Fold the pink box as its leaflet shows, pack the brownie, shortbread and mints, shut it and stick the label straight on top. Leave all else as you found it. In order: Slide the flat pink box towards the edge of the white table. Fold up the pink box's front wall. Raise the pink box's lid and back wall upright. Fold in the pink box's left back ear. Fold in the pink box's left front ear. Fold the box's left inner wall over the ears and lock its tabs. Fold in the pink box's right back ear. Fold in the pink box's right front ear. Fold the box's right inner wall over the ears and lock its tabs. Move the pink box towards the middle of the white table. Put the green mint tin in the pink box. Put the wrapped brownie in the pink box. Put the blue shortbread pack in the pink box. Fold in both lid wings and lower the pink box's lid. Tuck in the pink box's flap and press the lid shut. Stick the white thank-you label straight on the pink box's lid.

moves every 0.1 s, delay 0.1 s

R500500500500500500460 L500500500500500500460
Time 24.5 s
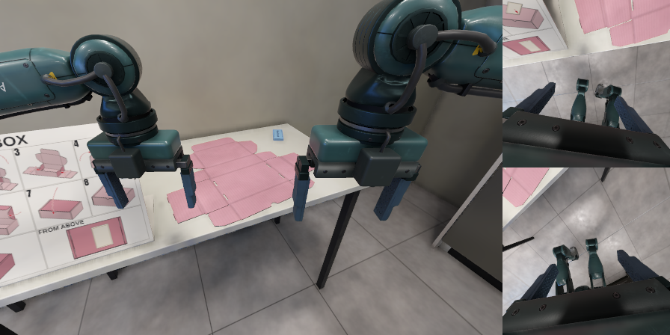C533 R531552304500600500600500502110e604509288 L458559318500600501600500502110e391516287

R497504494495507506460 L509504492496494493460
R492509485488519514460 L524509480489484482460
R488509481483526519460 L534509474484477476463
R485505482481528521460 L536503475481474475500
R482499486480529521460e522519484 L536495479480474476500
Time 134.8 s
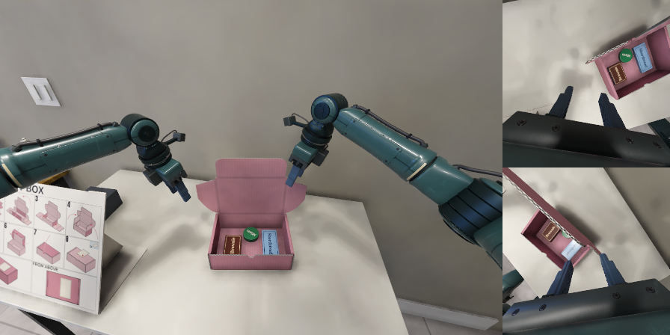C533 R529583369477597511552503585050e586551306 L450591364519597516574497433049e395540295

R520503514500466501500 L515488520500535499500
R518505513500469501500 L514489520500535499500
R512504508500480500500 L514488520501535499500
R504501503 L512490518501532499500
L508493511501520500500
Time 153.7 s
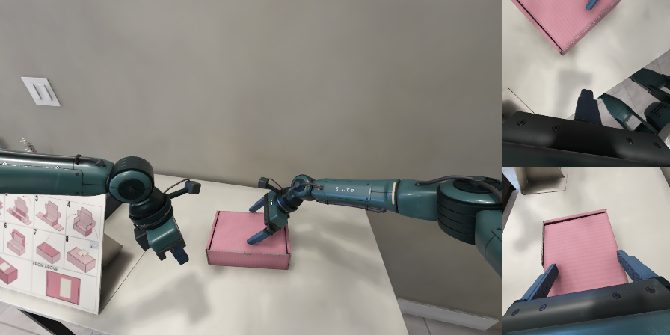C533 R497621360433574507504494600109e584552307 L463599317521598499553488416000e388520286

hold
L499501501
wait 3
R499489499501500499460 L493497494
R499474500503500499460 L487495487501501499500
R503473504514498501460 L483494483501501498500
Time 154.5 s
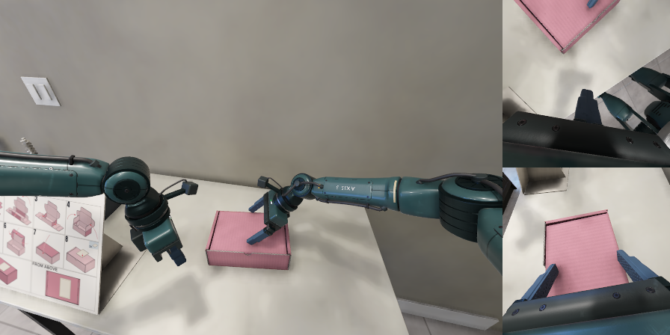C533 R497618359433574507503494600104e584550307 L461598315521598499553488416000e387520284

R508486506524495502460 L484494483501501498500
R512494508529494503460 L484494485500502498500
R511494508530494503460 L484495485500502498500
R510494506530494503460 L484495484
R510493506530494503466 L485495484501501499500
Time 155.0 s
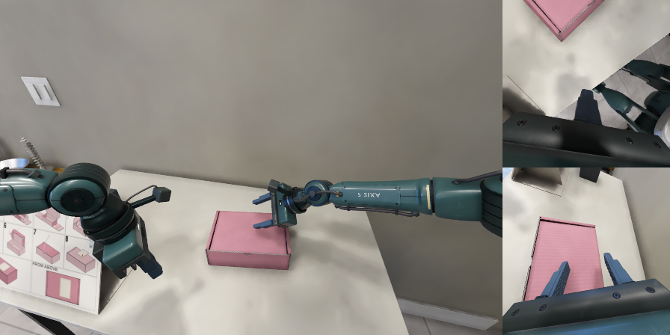C533 R501611363428562532496451587059e594546303 L452595307525597500550487414000e377523271

R510493506530494503500 L491496491
R509493505529494503500 L496499497
R509494504527495503500 L500501500499500500500
R509495504525495503500e509563466
R508494503524495502500e500562464
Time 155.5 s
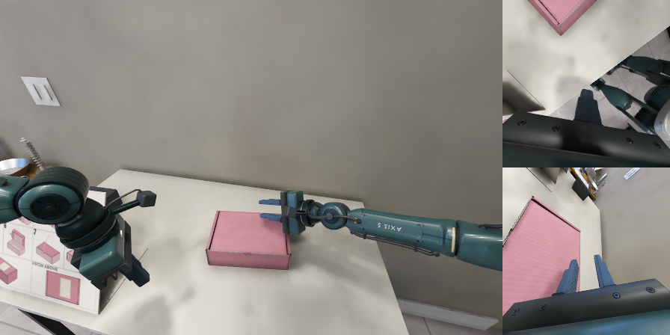C533 R506607365421535550493414550030e604563292 L449594304526597500549487414000e372526264

R508493503525495502500e491560464
R509492503526495502500
R509491503528494503500
R510492503528495503500
R507495502518498502500
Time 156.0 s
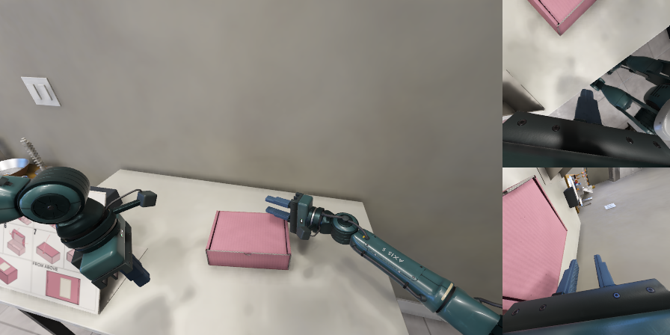C533 R511604367415507552495400505030e598593275 L449594304526597500550487414000e373526265

R503497501507500501500
hold
R500500500
hold
B501502501
B502506504
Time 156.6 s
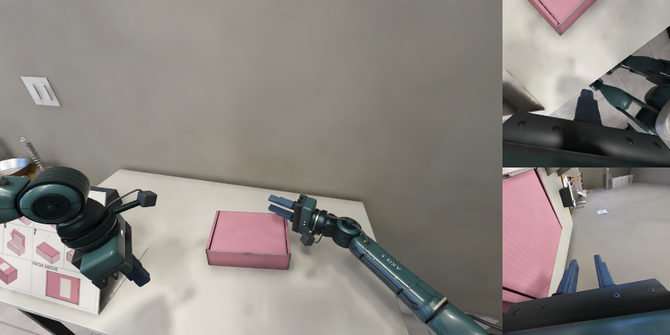C533 R512603367415500552496400495030e593599271 L449594304526597500550487414000e373525265

B504510507
B505514511
B507517514
B508521516
B510524518
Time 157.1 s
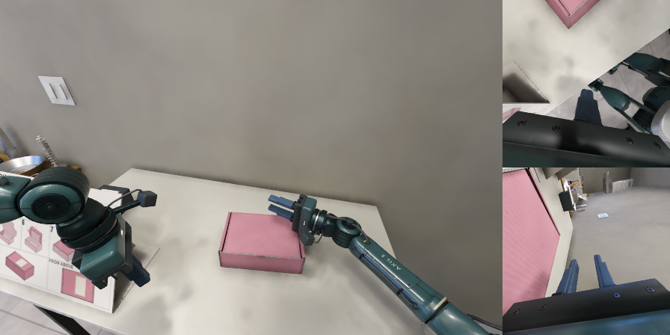C533 R512603367415500552496400495030e594599270 L449594304526597500550487414000e374525265

B511528521
B512530523
B512533525
B513535526
B514537528
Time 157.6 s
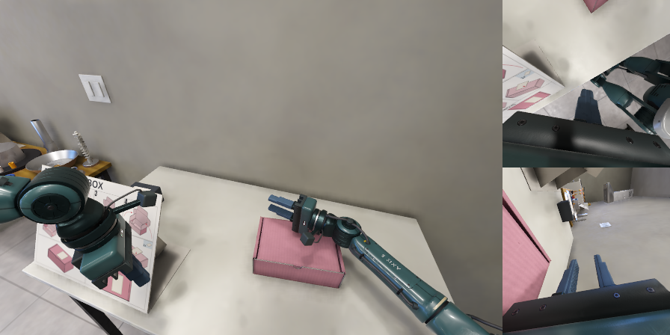C533 R512603367415500552496400495030e595599269 L449594304526597500550487414000e375525265

B514538529
B514539530
B514539530
B515539530
B515539530
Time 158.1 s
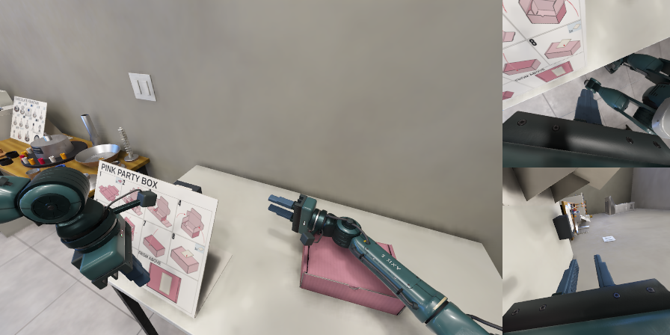C533 R512603367415500552496400495030e595599269 L449594304526597500550487414000e375526265

B515539529
B514537528
B513535527
B512534526
B512532524
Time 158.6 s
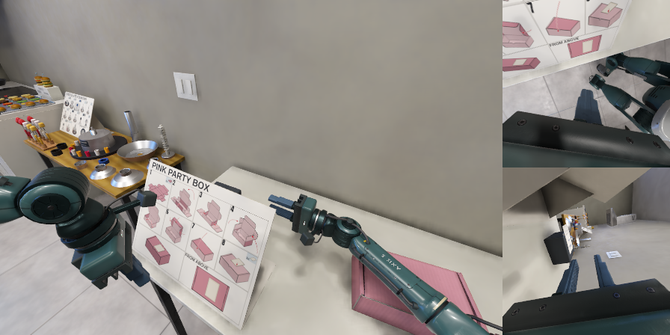C533 R512603367415500552496400495030e595599269 L449594304526597500550487414000e375525265

B511529522
B510525520
B509522517
B508519514
B506516512
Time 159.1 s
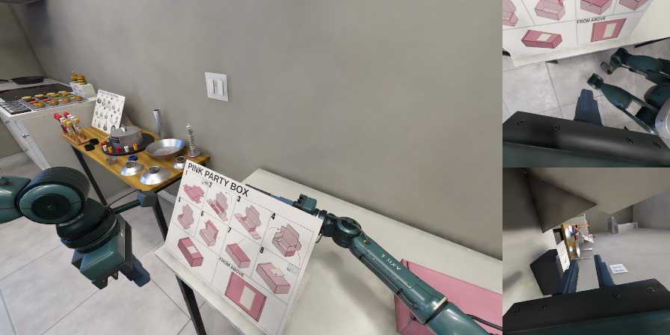C533 R512603367415500552496400495030e594599270 L449594304526597500549487414000e374526265

B505512509
B503508506
hold
hold
hold
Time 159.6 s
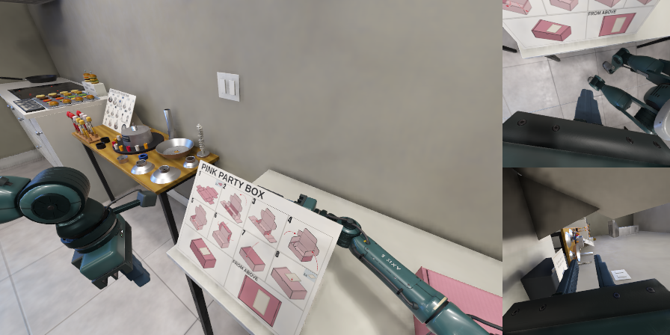C533 R512603367415501552496400495030e593599271 L449594304526597500549487414000e373525264

hold
hold
hold
R499516501498500502500
R498532503495500503500
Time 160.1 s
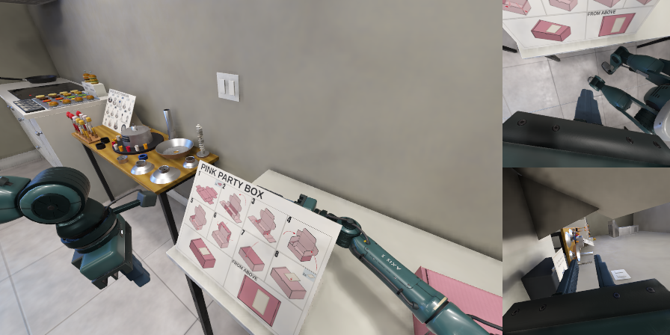C533 R512603367415500552496400495030e593599271 L449594304526597500550487414000e373525265

R497540503494500504500
R496535504495500504497
R492527505495500503500
R488516508496500502497
R486507510497500502500
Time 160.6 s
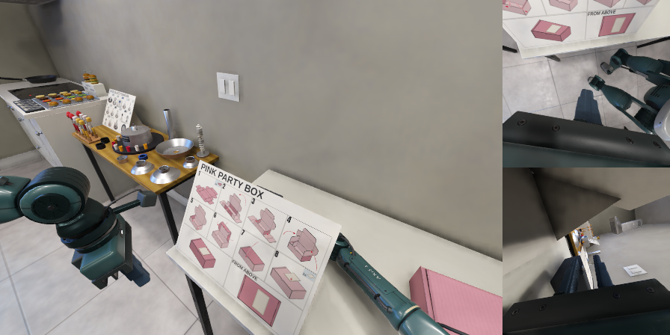C533 R509620369414500552503400504024e582604271 L449594304526597500550487414000e373525265

R484503510
R483501510
R484500510499501500500
R490500506
R497500502
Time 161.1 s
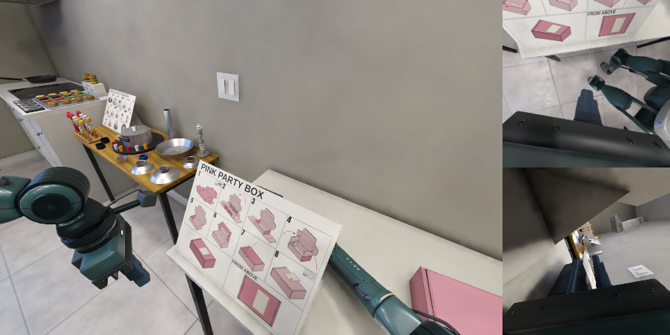C533 R501622374415499552505400507024e573603277 L449594304526597500550487414000e373525265

hold
R501500500500500500476
R500500500
hold
hold
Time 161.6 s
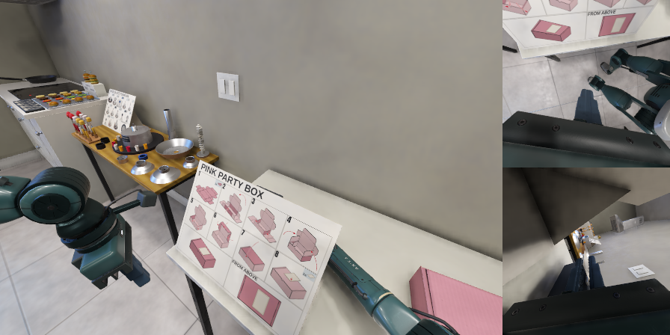C533 R501622375415500552505400507006e573603277 L449594304526597500550487414000e373525265

hold
hold
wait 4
R501499501
hold
hold
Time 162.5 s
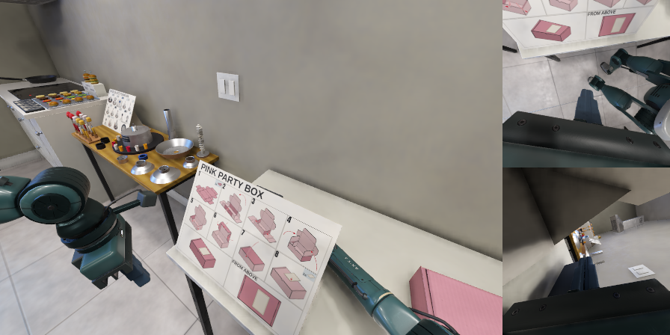C533 R501622375415500552505400507000e573603277 L449594304526597500550487414000e373525265

hold
R500495500498500502500
R499488499495500503500
R497481497495500503500
R496475494496500503500
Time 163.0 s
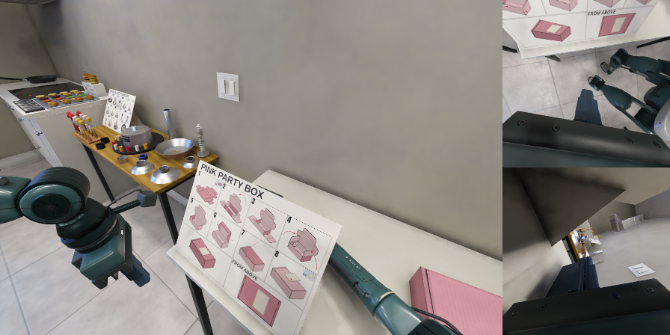C533 R501619375415499552507401510000e574603277 L449594304526597500550487414000e373525264

R496473493496500502500
R496473494497499502500
R497473496498499502500
R498475497499500501500
R499483499
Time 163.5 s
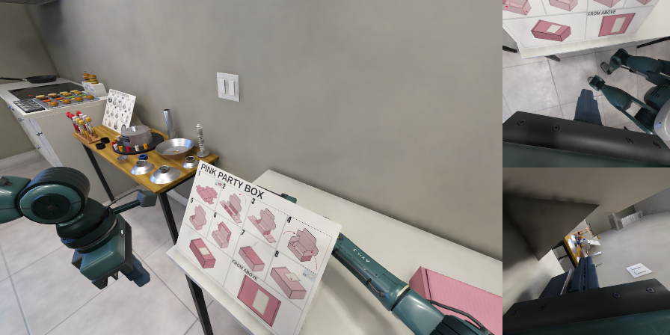C533 R499605372414499552511402517000e583600278 L449594304526597500550487414000e373526265

hold
hold
R500500500
hold
hold
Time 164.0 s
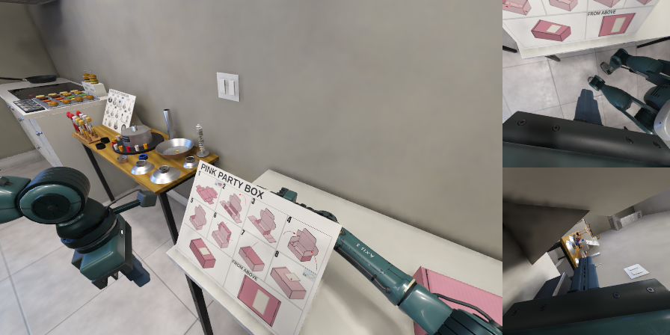C533 R499601372415499552511402517000e585598279 L449594304526597500550487414000e373526265

hold
B499497497
B498493491
B497489485
B495485479
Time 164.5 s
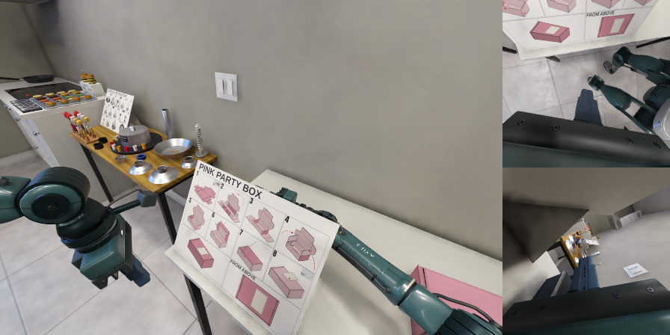C533 R499601372415499552511402517000e586598279 L449594304526597500549487414000e373525265

B494480474
B493476468
B492473463
B490470459
B489467456
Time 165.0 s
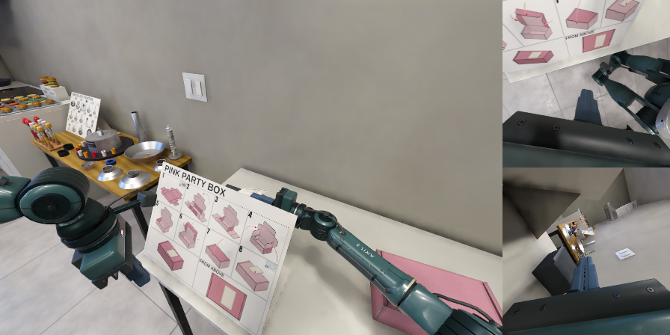C533 R499601372415499552511402517000e585598278 L449594304526597500549487414000e373525264

B488465454
B488464451
B488463450
B488463449
B487462449
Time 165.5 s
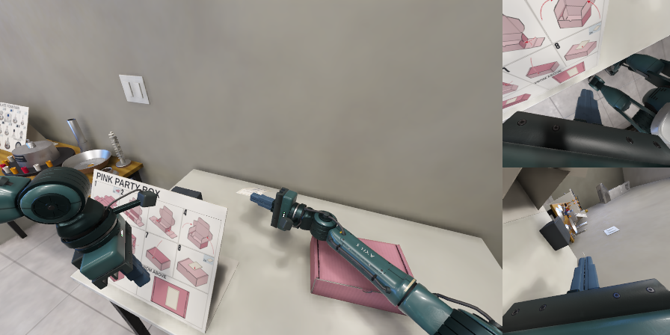C533 R499601372415499552511402517000e586598279 L449594304526597500549487414000e373525265

B487463450
B488464452
B489467454
B490469457
B491472461
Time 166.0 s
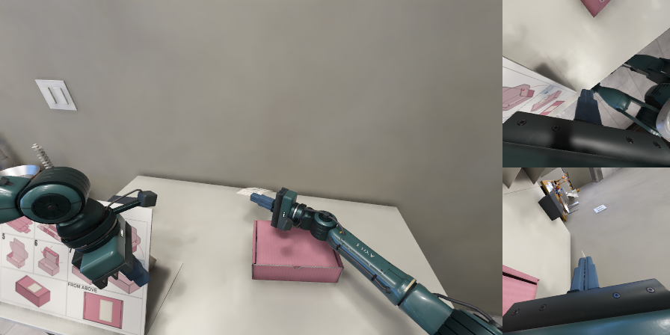C533 R499601372415499552511402517000e585598279 L449594304526597500550487414000e373525265

B492475466
B493478471
B495482476
B496486482
B497491488
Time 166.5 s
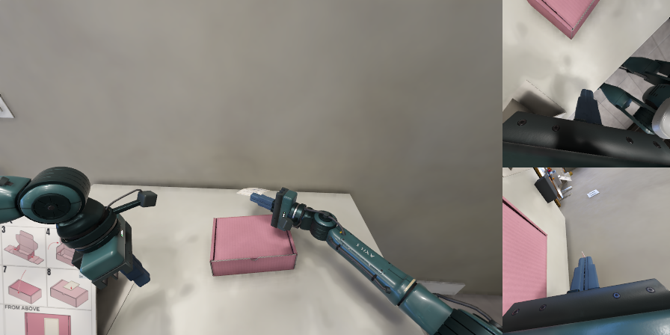C533 R499601372415499552512402517000e585598279 L449594304526597500550487414000e372525265

B499496494
hold
hold
hold
hold
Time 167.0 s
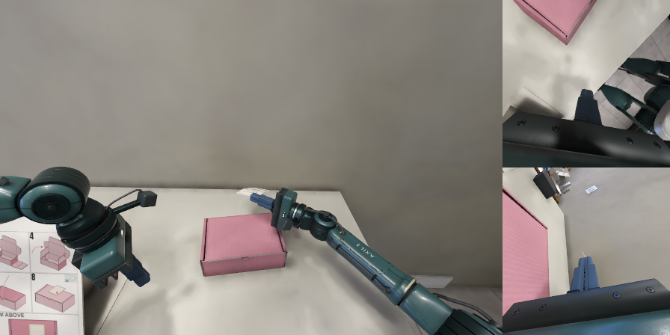C533 R499601371415499552511402517000e586598278 L449594304526597500550487414000e373525264

hold
hold
R503501485500489500500 L511504523502504498500
R507502469500477500500 L523507546504508496500
R511503464499473500500 L529509557505510495500
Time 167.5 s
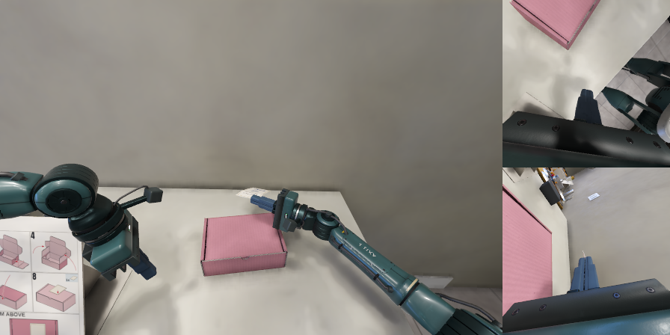C533 R499601367410499543509402518000e586597279 L452595310528596501546488412000e374525268

R511503462499472500500 L529508557506510494500e530500541
R510502461500472500500 L529508556507510494500
R511503463500472500500 L529508557507510494500
R508510470500476500500 L529508557506510494500
R504514479500481501500 L528508556506510495500e536516532
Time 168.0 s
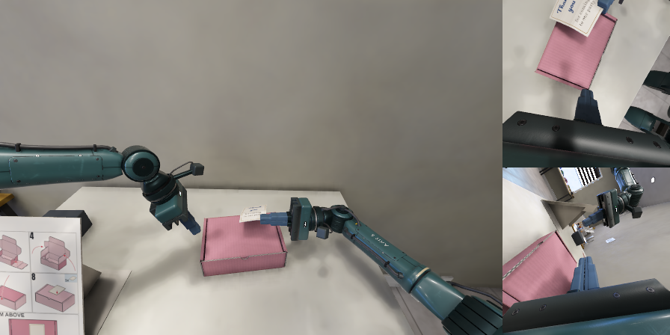C533 R505603348400499495500402521000e590593281 L467599340537593505528493404000e390527289

R502511489500489500500 L528508555506510495500e538517529
L526507551506510495500e537521525
L517504532504506496500e524516515
L507502513502502498500e511505506
L501500503e502501501
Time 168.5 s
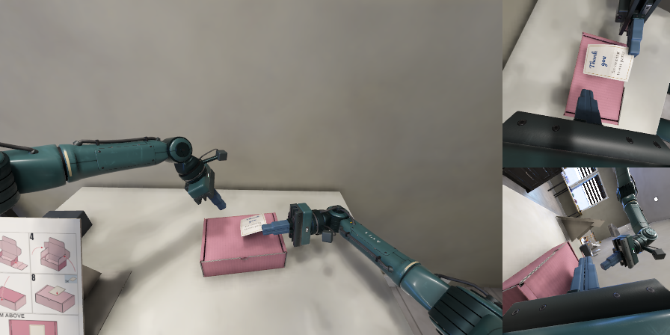C533 R506607344402499482497402520000e586592285 L479603363545589505513499401000e407536303

hold
hold
hold
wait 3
R499500500 L500500499
hold
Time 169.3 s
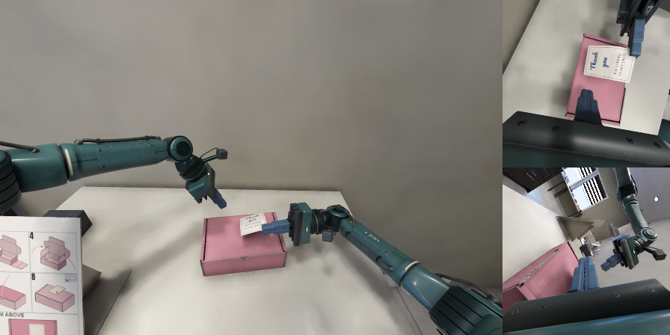C533 R506607344402499482497402520000e586592285 L479603363545589506513500401000e408536303

L500500500
hold
hold
R497508500499499500500 L518509502
R495515499499498500500 L535517503
R496518498 L544521504e536511515
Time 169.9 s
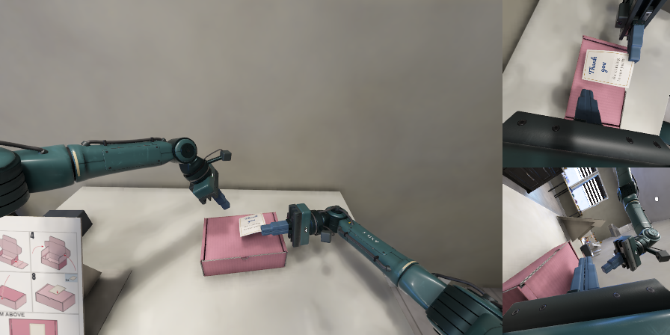C533 R505609344402499481497402521000e586592286 L484605364545589506513500401000e410537304

R499517497 L541520504e535511511
R499516495501501500500 L529521503e528512508
R499515496 L515522502
R499509498500501500500 L505514501
L501506500
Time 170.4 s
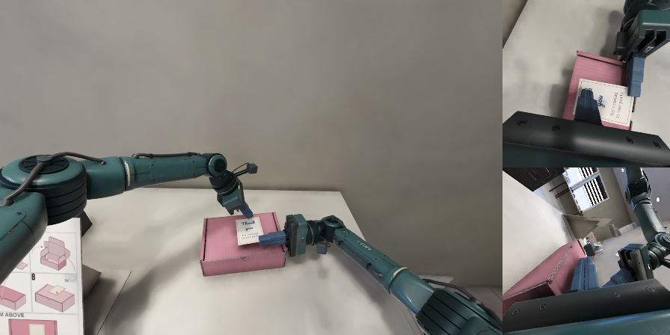C533 R504617342402499481497402520000e582594285 L499616365545589506513500401000e425544309

hold
hold
hold
L500506500
L500512500
L501515500
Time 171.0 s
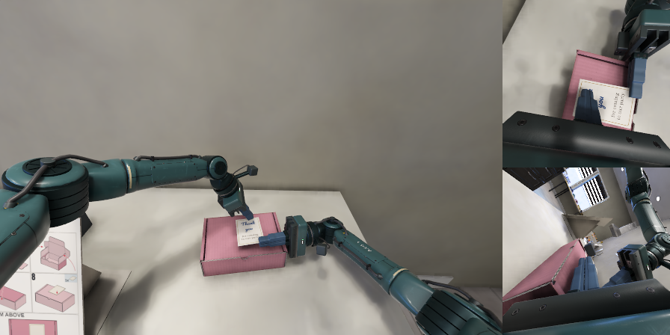C533 R504617342402499481497402521000e582594285 L499617365545589506513500401000e426545309

L501513500
L500508500
hold
hold
R500499499500500501512
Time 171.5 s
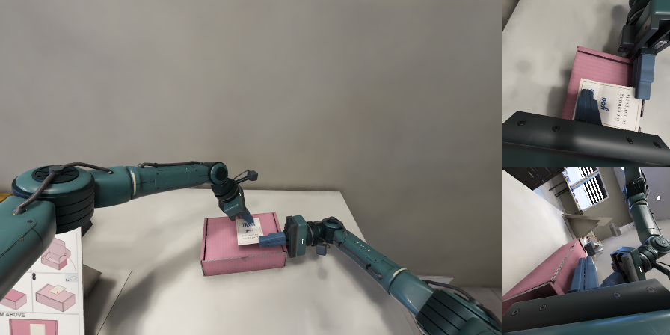C533 R504617343402499482497402521000e582594285 L499621366546589506513500401000e427548310

R502497500 L499505499
R512496502500500500500 L500498499
R522498504 L500491496
R527497505 L502487483
R526496504 L503491471e485481498
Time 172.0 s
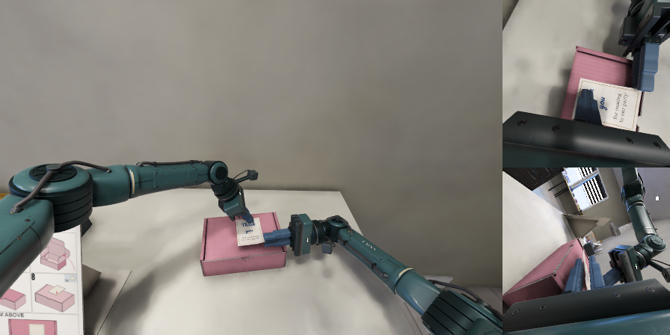C533 R508616343402499482497402521012e584593284 L499620364545589506513500401000e426547309

R525495504 L502502476e490488498
R523496504 L501512489e497503499
R515498504 L501516497e502508500
L500513500e502509500
L500508499e503505501
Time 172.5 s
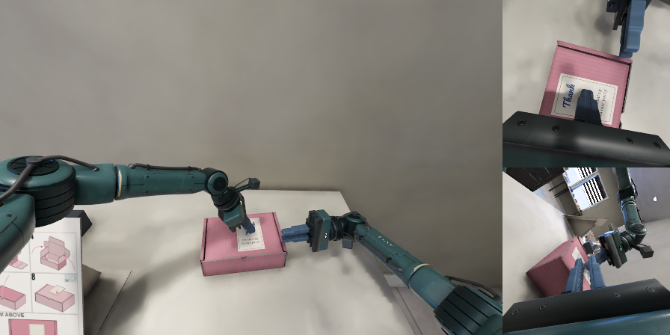C533 R520614345402499482497402520012e588591285 L500622356545589506513500401000e422544308

L499507499e501503500
L499499499
R500501500 L499491497
L502487484
L504490471
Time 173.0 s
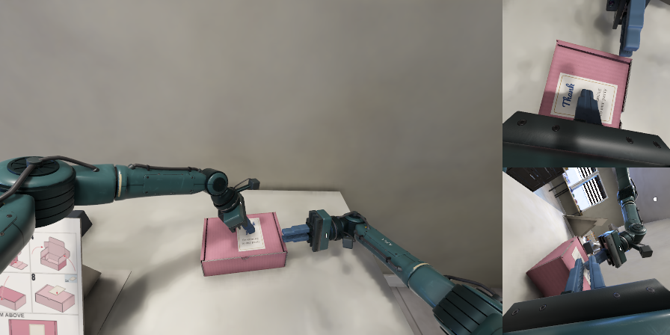C533 R520615345402499482497402521012e588591285 L500620355545589506513500401000e421543308

L503502476
L501512489
L500516498
L500513499e505504502
L500508500e504500501
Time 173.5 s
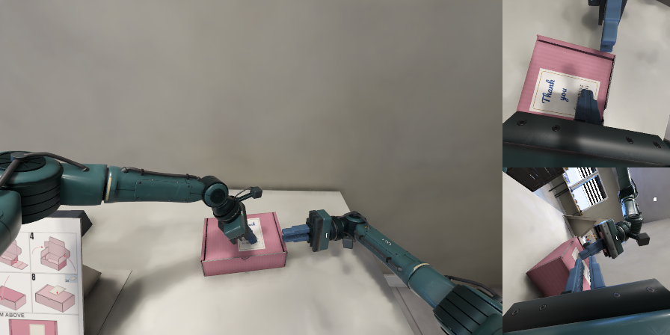C533 R520615345402499482497402520012e588591285 L501622347545589506513500401000e419542307

Le503502501
hold
hold
hold
hold
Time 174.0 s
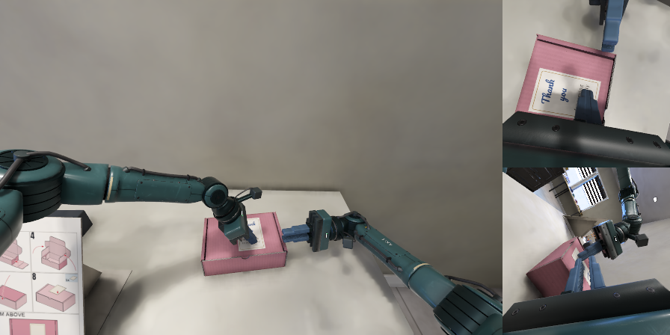C533 R520614345402499482497402520012e588591285 L501622347546589506513500401000e419541308

hold
hold
hold
R500501502
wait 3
R508496501500500500538 L500496499
R515491501 L497483499499500501540
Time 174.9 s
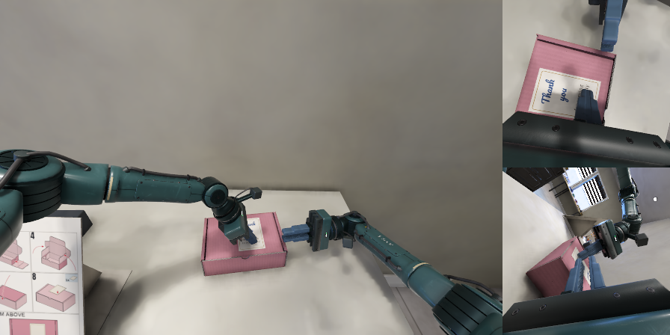C533 R520614346402499482497402520012e588591286 L501622347546589506513500401000e419541308

R518488501 L483470500500500500540
R518487501 L466465498500500500540
R517487501 L457465497500500500540
R517488501 L457465497500500500533e462481478
R517489501 L458465497e466482477
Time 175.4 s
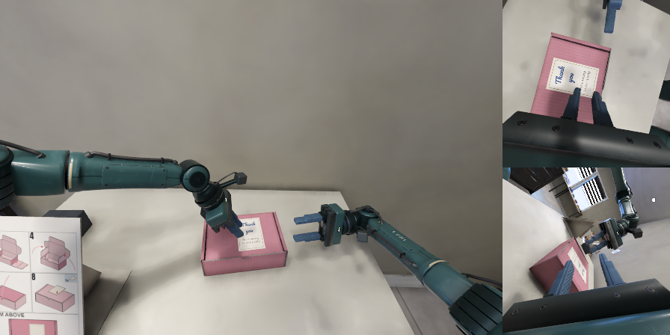C533 R529609346402499482497402520050e593588284 L489608346545589506513500401027e407534302

R516490501 L461469497e471486478
R510493500 L475480498
R504497500 L490492499
hold
hold
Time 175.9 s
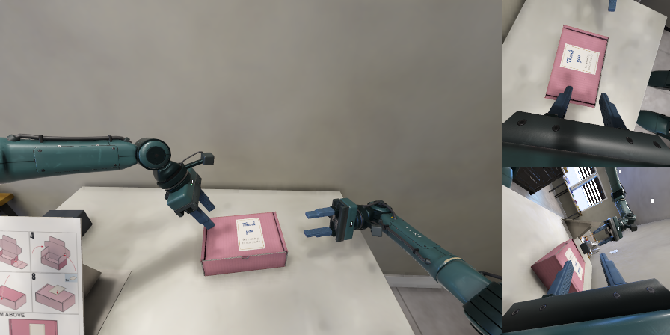C533 R535604346402499482497402520050e597586284 L474595345545589506514500401051e394528293

hold
hold
hold
R500500499
hold
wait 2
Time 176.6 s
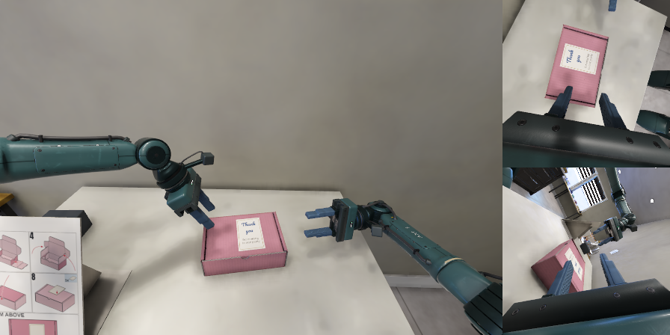C533 R535604346402499482497402520050e597586283 L474595345545589506513500401051e394528293

hold
hold
hold
hold
hold
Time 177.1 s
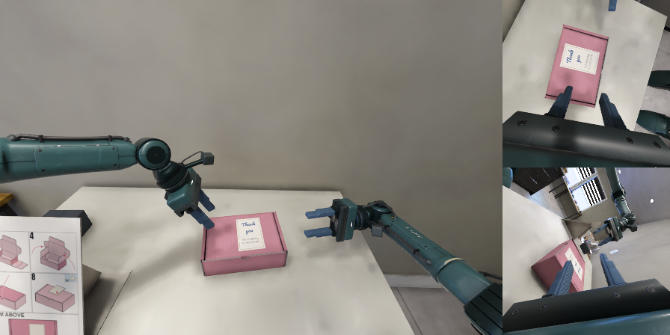C533 R535604346402499482497402520050e597586283 L474595345545589506513500401051e394528293

hold
hold
hold
hold
hold
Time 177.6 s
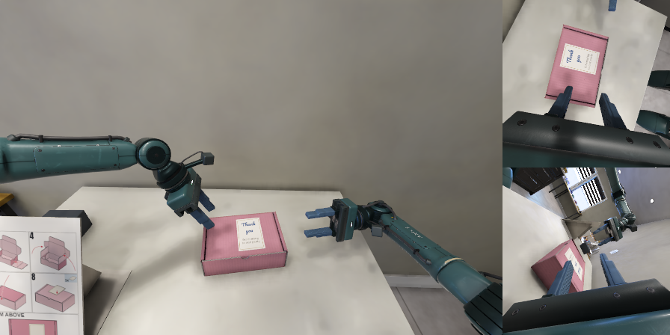C533 R535604346402499482497402520050e597586283 L474595345545589506513500401051e394528293

done
